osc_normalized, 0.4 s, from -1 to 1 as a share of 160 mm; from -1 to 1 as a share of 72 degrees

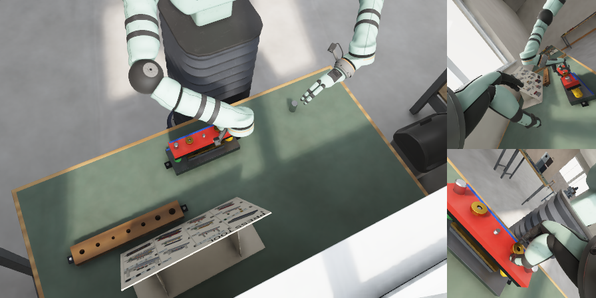R 375 -155 130, -1 1 -100, -100 -9 1, 12, tips 13 22 104, 13 55 105, 6 37 53. L 456 125 254, 0 -53 -85, -37 79 -49, 69, tips 13 2 105, 20 -80 105, 5 -81 105. Base. Camera 929 -455 1229, -38 23 -89, 44 90 4

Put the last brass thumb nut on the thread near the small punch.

[0.005, 0.008, -0.001, 0.000, 0.002, -0.640, 1.00, 0.000, 0.000, 0.000, 0.000, 0.000, 0.000, 0.000, 0.000, 0.000, 0.000, -0.002, 0.000, 0.000, 0.000, 0.000, -0.72, 0.000, 0.000, 0.000, 0.000, 0.000, 0.000, 0.000, 0.000, 0.000, 0.000, 0.000, 0.000]
